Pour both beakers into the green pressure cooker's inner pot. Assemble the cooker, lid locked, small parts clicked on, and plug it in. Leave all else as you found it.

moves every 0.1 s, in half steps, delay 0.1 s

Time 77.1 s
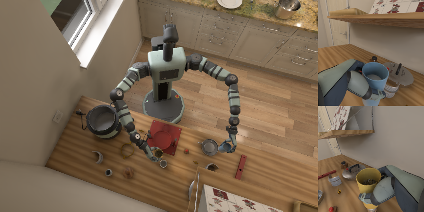C568 R505822295581559506508500400047t512512604i517572607m504572606r489571602e433781382 L616831307436555447436500577047t512496605i517438605m503435604r489437602e630799422

R539402509 L418432533500532500500
R533418507 L432440529500526500500
R523438506498498499500 L451454522500520500500
R513464503 L471472513500514500500
R504484501500498500500 L486488507
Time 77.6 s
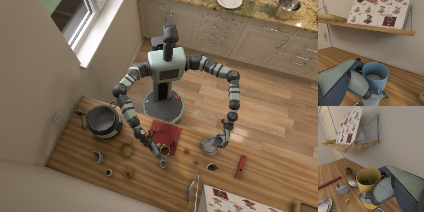C568 R514802297581559506508499400047t512512604i517572607m504572606r489571602e439770384 L598817314426556463456500590047t512496605i517438605m503435604r489437602e631791425

Rt502532491i500493500
L499496502
hold
hold
hold
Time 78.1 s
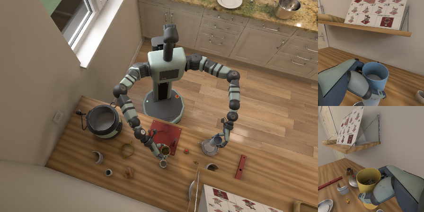C568 R514801296581559507509500400047t512512604i517572607m504572606r489571602e440770384 L598816314425556465457500590047t512496605i517438605m503435604r489437602e631791425

hold
L499500502
hold
L497498503
hold
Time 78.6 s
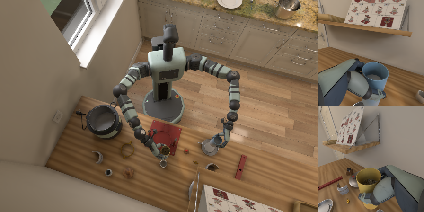C568 R514801296581559507509500400047t512512604i517572607m504572606r489571602e440770384 L598817313425556465457500590047t512496605i517438605m503435604r489437602e631791424

hold
hold
B500500495
B500500486
B500500476
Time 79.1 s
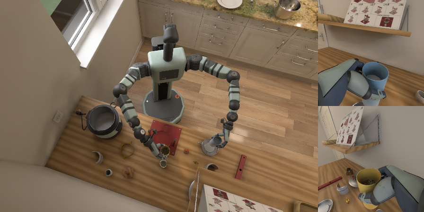C568 R513801296581559506508500400047t512512604i517572607m504572606r489571602e440770384 L596817313425556465458500591047t512496605i517438605m503435604r489437602e630791424

B500500466
B500500457
B500501448
R496498505 B500501440
B501501433
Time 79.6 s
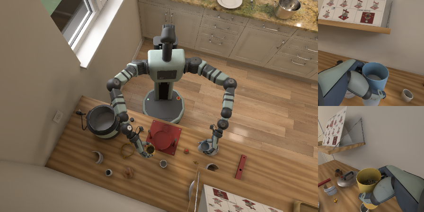C568 R487801298581559495493500400047t512512604i517572607m504572606r489571602e429770394 L572817302420556477472500596047t512496605i517438605m503435604r489437602e623791409

B501500427
B500500423
B500500419
B500501416
B500501415
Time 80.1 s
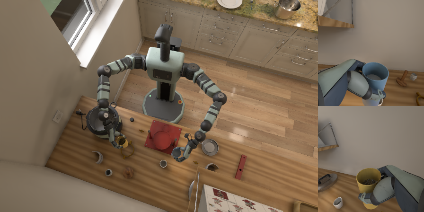C568 R446801310577559475470500405047t512512604i517572607m504572606r489571602e412770419 L530817293417556497496500600047t512496605i517438605m503435604r489437602e603791383

B500501415
B501501417
B501501419
B500500423
B500500428
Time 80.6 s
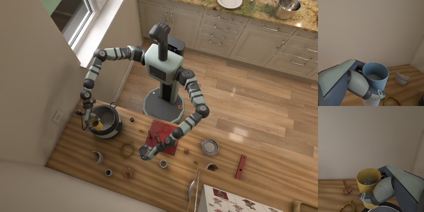C568 R398801341565559451440500420047t512512604i517572607m504572606r489571602e402770452 L471817297420556524529500596047t512496605i517438605m503435604r489437602e573791360

B500500434
B500501441
Lt499468495 B500501449
Rt503532491m499480495r501495500 B500501457
B501500467
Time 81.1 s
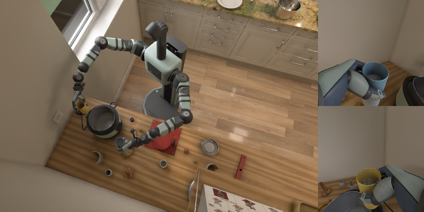C568 R372801369553559438424500435047t512512604i517572607m504572606r489571602e400770478 L435816311428556540549500587047t511496605i517438605m503435604r489437602e546791349

B500500477
B500500487
hold
Rt500532491m501481496 Lt502468496
hold
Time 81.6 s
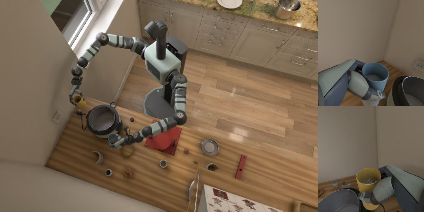C568 R366801378549559435420500440047t514512605i517572607m503571605r490570602e401770487 L425817316430556545554500584047t510497605i517438605m503435604r489437602e537791347

hold
hold
Rt499532491
hold
hold
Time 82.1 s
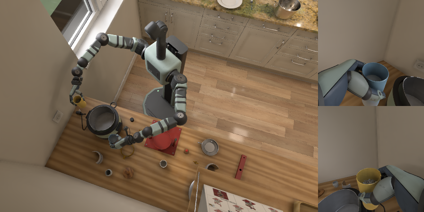C568 R367801377549559436420500439047t514512605i517572607m503571605r490570602e401770486 L425817316430556545554500584047t511497605i517438605m503435604r489437602e537791347

L492490519495502496500t503468496
L478480536489504491500
L460466561482508487500
L450458576477510484500
L446460587474508481500
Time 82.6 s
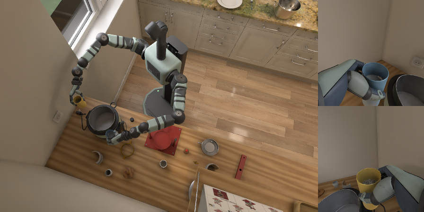C568 R367801377549559436420500439047t513512605i517572607m503571605r490571602e401770486 L420813324436564542557504582047t512497605i517438605m503436604r490438602e533786348

Rt499532491i501493500 L450470586474506478500t503464494m500511498r500505499
L464482569478504482500
L477490546485502487500
L492496522
hold
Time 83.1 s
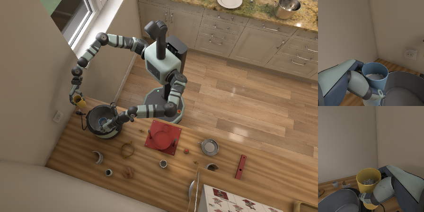C568 R366801378549559435420500439047t512512604i517572607m503572606r490571602e401770487 L409808341448580531561510578047t513496605i517438605m503436605r489438602e520774354

L504498501
hold
Lt502464493i500522494
hold
hold
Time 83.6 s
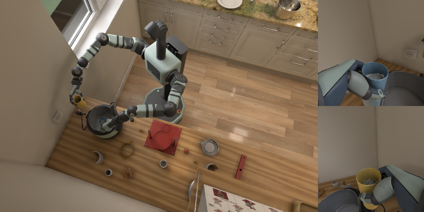C568 R367801378549559436420500439047t512512604i517572607m503572606r490571602e401770486 L410808341448580531561510578047t514496605i517438605m503436605r489438602e520774355

Lt502463493m501512497
hold
hold
hold
L504498501
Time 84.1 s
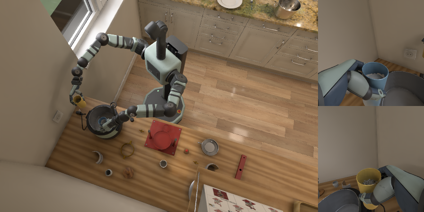C568 R367801378549559436420500439047t512512604i517572607m503572606r490571602e401770487 L410808341448579531561510578046t514496605i518438605m504436605r489438602e520774355

hold
hold
hold
L500498503493504496500
L496498505487508494500
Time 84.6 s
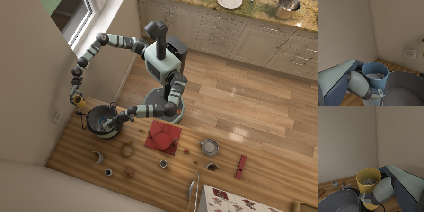C568 R367801378549559436420500439047t512512604i517572607m503572606r490571602e401770487 L410808341448580531562510578046t514496605i518438605m504436605r489438602e520774355

L489498507478512489500
L485498508472516487500e465490517
L483498512469518484500
L484502510469518484500
L484500510469518484500
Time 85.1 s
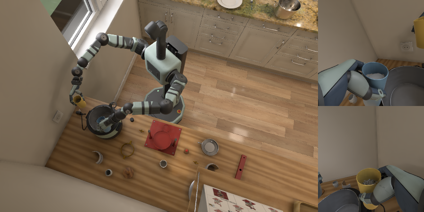C568 R366801378549559436420500439047t512512604i517572607m503572606r490571602e401770487 L406809342461590518572519566046t514496605i518438605m504436605r489438602e514771358

L487502510469518484500
L487502510469518484500t501463492i499523493
L487504510467516486500
L488504511468516489500
L491506511471516491500i499524493m500513496
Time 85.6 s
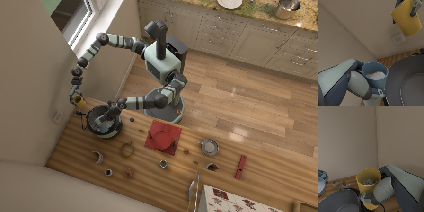C568 R366801378549559436420500439047t512512604i517572607m503572606r490571602e401770487 L402811343475597496584524548046t514496605i518438605m504436605r489438602e505766365

L494508511472514493500
L495508512474512494500
L495510512473514495500
L495510512473514495500
L497510510473514495500
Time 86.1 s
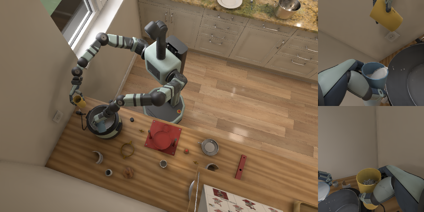C568 R366801378549559435420500439047t512512604i517572607m503572606r490571602e401770487 L400813345479594475591529530046t515496604i517438605m503436605r489438602e502764369

L498510512474514497500
L498512512474514497500
L497512510474514497500e487508503
L497510510473512495500
L498510512473514498500
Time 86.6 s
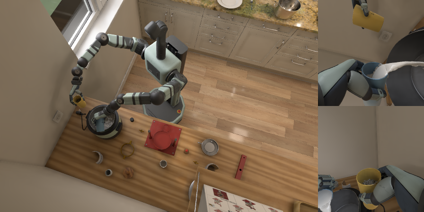C568 R366801378549559435420500439047t512512604i517572607m503572606r490571602e401770487 L398816347477587456595530511046t515496604i517438605m503436605r489438602e501764370

L500506513472514500500
L501504511472514500500
L501500514473514501500
L503498513472514503500
L503496513471514504500
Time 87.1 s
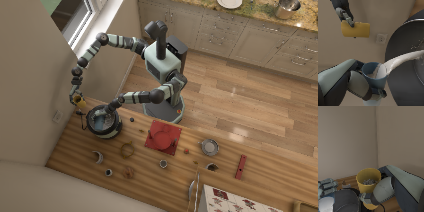C568 R366801378549559436420500439047t512512604i517572607m503572606r490571602e401770486 L397818349471574439595531492046t515496604i517438605m503436605r489438602e500763372

L503496513469514506500
L504496514471516507500
L504496514472516505500
L504496511472514505500
L503496513471514507500
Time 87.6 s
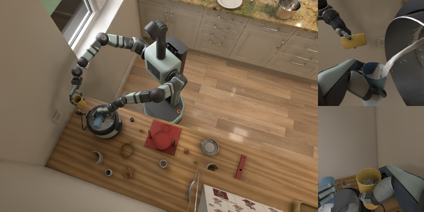C568 R366801378549559435420500439047t512512604i517572607m503572606r490571602e401770486 L396816352459554426591530472046t515496604i517438605m503436605r489438602e501761373

L504494511471516507500e498504499
L504494511472516505500e497502500
L504494511472514505500e492502504
L503496513472514505500
L504496511476512506500
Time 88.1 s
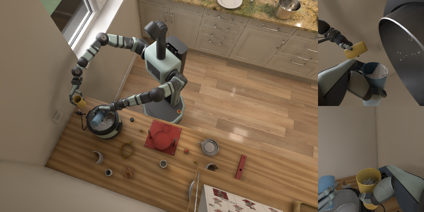C568 R366801378549559436420500439047t512512604i517572607m503572606r490571602e401770486 L396815355447531421585525453046t515496604i517438606m503436605r489438602e500760374

L504496508483510504500
L503496503490504502500
hold
L503498500500500500500
hold
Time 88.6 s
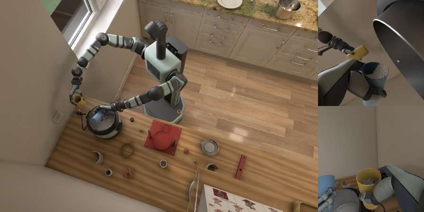C568 R366801378549559436420500439047t512512604i517572607m503572606r490571602e401770486 L396814356442521421582521446046t515496604i517438605m503436605r489438602e499760375

hold
hold
hold
hold
hold
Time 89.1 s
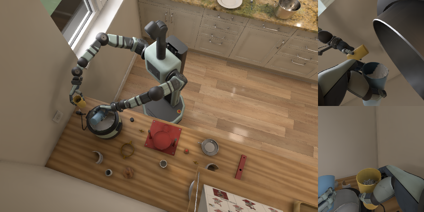C568 R366801378549559435420500439047t512512604i517572607m503572606r490571602e401770486 L396814356442522421582521446046t515496604i517438606m503436605r489438602e499760375

hold
hold
hold
hold
hold
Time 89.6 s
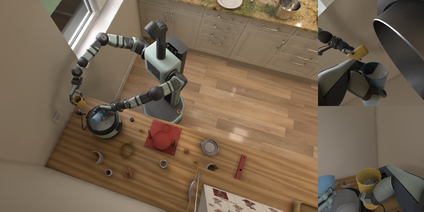C568 R366801378549559435420500439047t512512604i517572607m503572606r490571602e401770486 L396814356442522421582521446046t515496604i517438605m503436605r489438602e499760375

hold
hold
hold
Rt501532491i499493500m501480495
hold
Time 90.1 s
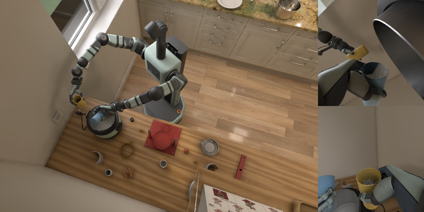C568 R366801378549559435420500439047t512512604i517572607m503572606r490571602e401770486 L396814356442522421582521446046t515496604i517438605m503436605r489438602e499760375

hold
L504500498507496498500
L504500495515492497500
L505502491525488495500
R506498499502500501500 L503502487534484494500
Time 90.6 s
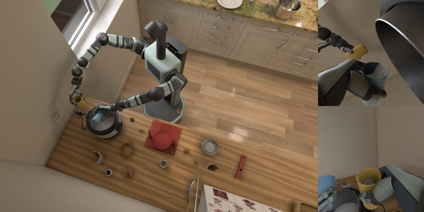C568 R366801378549559435420500439047t512512604i517572607m503572605r490571602e401770486 L396814355445528421584524451046t515496604i517438606m503436605r489438602e499760375

R512502495505498507500 L503504484542478493500
R521508487508496512500 L503504481549474491500
R534518478513494519500 L504504480551474488500
R543522473516492524500 L505504478553474489500
R547524471518492528500 L508500478553472492500e492518491
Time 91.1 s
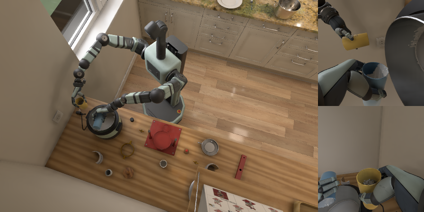C568 R371804375545568442423497437047t512512604i517572607m503572605r490571602e403767483 L396817351464563431593531480046t515496604i517438606m503436605r489438602e500761372

R544522472518492528500 L508496478551472495500
R535518480515494520500t504536488i500485498m500480496r500495500 L511488481552474499500
R523512488510496513500 L513480482551474504500
R511504496505498507500 L515474482552474507500
L516472484550474508500
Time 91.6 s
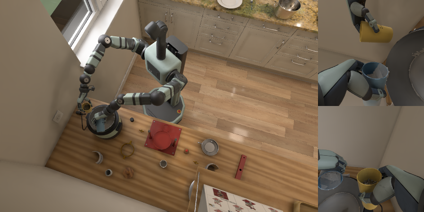C568 R378810369534582453428491432046t515512604i517571606m503571606r489570602e409762475 L399816346478590461594530517046t515496604i517438606m503436605r489438602e501764370

Rt501537488i500485499m501479496r500495499 L517472483552474509500
L518476484552474512500
L524482484550472515500
L527486486547472518500
L529488487547474521500
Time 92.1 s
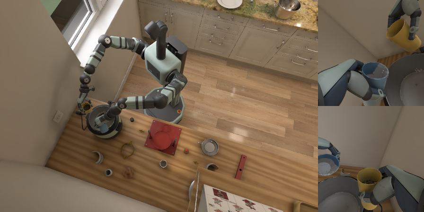C568 R378810369534582454428491432046t515512605i517571606m503571606r489569602e409762475 L403811343473596499582524552046t515496604i517438606m503436605r489438602e505766365

L529492487548474524500
L530494489546474526500e544540459
L526494490546478526500
L522492492547484528500
L516492493546490533500
